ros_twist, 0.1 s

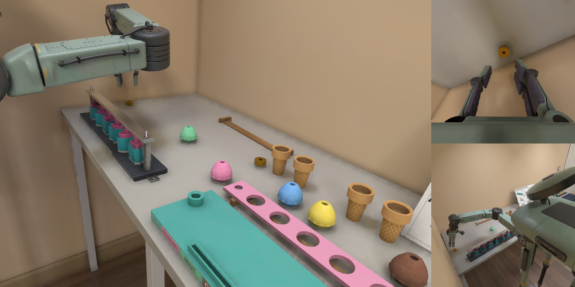R 671 437 102, 16 25 -95, -87 50 -1, 46. Base. Camera 265 -695 370, 55 73 -41, 81 -58 6

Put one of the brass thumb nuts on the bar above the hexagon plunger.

twist: {linear: {x: -0.004, y: 0.009, z: -0.080}, angular: {x: 0.00, y: 0.00, z: 0.00}}
gripper: {position: 0.046}
cmd_vel: {linear: {x: 0.000, y: 0.000}, angular: {z: 0.00}}
